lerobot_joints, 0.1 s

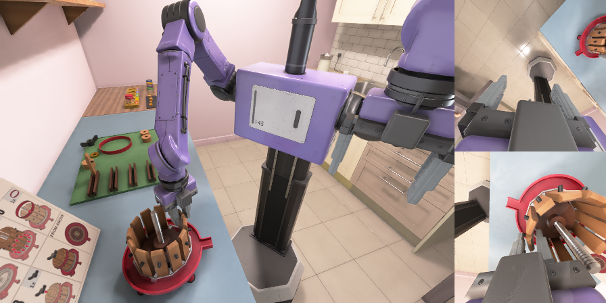R joints 139 -1 23 103 -9 -47 -32, 480 -99 1000, 0 0 -100, 98 -18 0, 26. L joints 152 61 60 114 -8 -130 96, 389 260 1267, 0 0 -100, 0 -100 0, 94. Torso joints 829. Base. Camera 710 216 1468, -68 -48 -56, -59 81 2
{"right_j1.pos": 139.2, "right_j2.pos": -1.5, "right_j3.pos": 22.8, "right_j4.pos": 102.8, "right_j5.pos": -8.8, "right_j6.pos": -46.9, "right_j7.pos": -32.5, "right_grip.pos": 27, "left_j1.pos": 152.1, "left_j2.pos": 60.9, "left_j3.pos": 60.1, "left_j4.pos": 113.5, "left_j5.pos": -7.5, "left_j6.pos": -129.6, "left_j7.pos": 95.9, "left_grip.pos": 100, "t1.pos": 829.1, "forward.pos": 0.0, "left.pos": 0.0, "turn_left.pos": 0.0}

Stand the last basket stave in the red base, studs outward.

{"right_j1.pos": 140.9, "right_j2.pos": -0.8, "right_j3.pos": 23.3, "right_j4.pos": 103.2, "right_j5.pos": -8.0, "right_j6.pos": -48.6, "right_j7.pos": -32.1, "right_grip.pos": 27, "left_j1.pos": 152.2, "left_j2.pos": 60.9, "left_j3.pos": 60.1, "left_j4.pos": 113.5, "left_j5.pos": -7.5, "left_j6.pos": -129.6, "left_j7.pos": 95.9, "left_grip.pos": 100, "t1.pos": 829.2, "forward.pos": 0.2, "left.pos": 0.0, "turn_left.pos": 0.0}
